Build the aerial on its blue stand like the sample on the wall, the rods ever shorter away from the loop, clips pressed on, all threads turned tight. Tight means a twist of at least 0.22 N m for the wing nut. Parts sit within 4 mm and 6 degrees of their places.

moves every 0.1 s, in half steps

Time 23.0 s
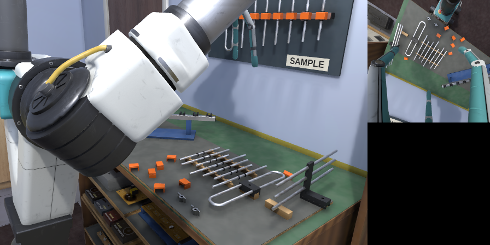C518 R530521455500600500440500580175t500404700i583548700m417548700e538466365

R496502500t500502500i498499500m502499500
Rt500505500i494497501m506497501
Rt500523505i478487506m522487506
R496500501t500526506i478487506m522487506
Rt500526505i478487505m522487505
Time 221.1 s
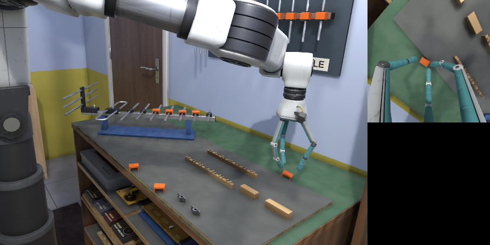C518 R579599456500600500416500554030t500458700i509505700m490505699e525503384

R481500523e499494513 B500488500
R483500522e499494513 B500489500
R483500522 B500491500
R485498517 B500492500
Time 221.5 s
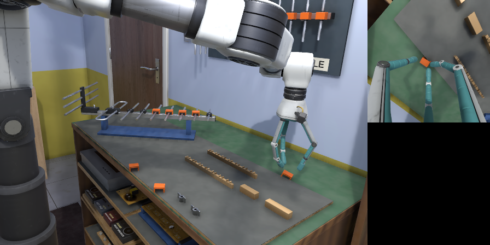C518 R579599456500600500416500554030t500458700i509505700m490505699e528502383

R485498512 B500494500
R489500511 B500495500
R492500507 B500496500
R493500505
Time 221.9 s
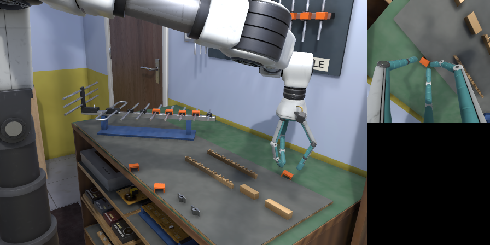C518 R579598456500600500416500554030t500458700i509505700m490505699e529502382

hold
hold
R501502502508500510500
R506504500514502520500
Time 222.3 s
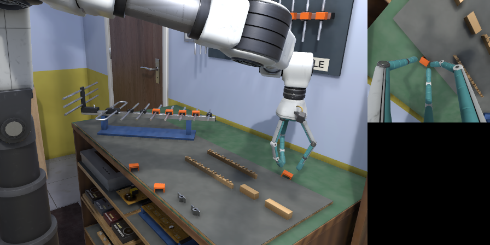C518 R579598456499600500416499554030t500458700i509505700m490505699e529503382

R511506500518504529500
R509506501518504529500
R503504503514502520500
R498500501508500510500
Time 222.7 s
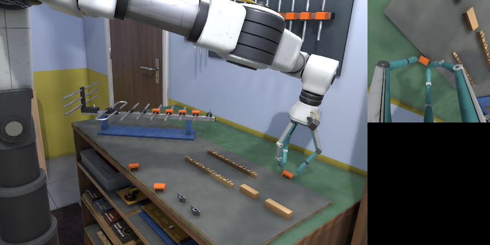C518 R580599457482598512419478554030t500458700i509505700m490505699e528505387

hold
hold
hold
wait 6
R493512498
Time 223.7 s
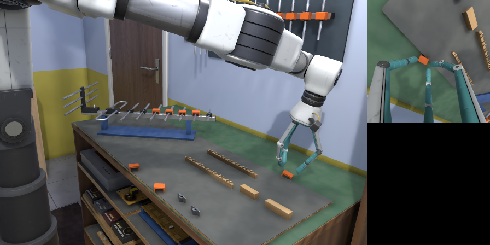C518 R580599457481597513419477554030t500458700i509505700m490505699e528505387

R491526499
R489534500
R492530501
R492518501
